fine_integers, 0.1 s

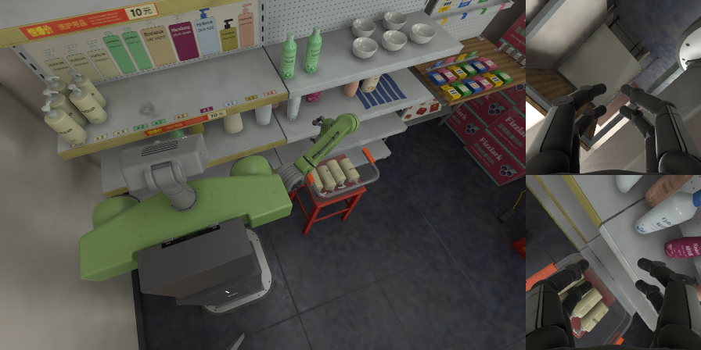R 353 -616 895, 55 6 -84, 72 -53 43, 69, tips 19 -42 146, 18 43 146, -18 42 146, -18 -42 146. L -67 234 452, -97 14 -19, 4 -71 -71, 20, tips 18 18 146, 18 -18 147, -18 -18 147, -18 18 147. Base. Camera -269 -109 1863, 45 -16 -88, -34 -94 0
35348,-61630,89538,24526,13782,7778,6887,1868,-4216,14621,1842,4271,14648,-1842,4223,14641,-1842,-4219,14623,-6720,23393,45221,-19453,-6683,15109,1957,1842,1767,14629,1842,-1789,14668,-1842,-1794,14653,-1842,1766,14653,0,0,0

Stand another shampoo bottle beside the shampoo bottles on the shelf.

31811,-62554,84588,24026,16730,4867,6955,1868,-4255,14624,1842,4365,14646,-1842,4256,14642,-1842,-4277,14625,-6724,23394,45222,-19454,-6683,15108,1924,1842,1762,14626,1842,-1736,14625,-1842,-1827,14664,-1842,1757,14625,-1,8,-1
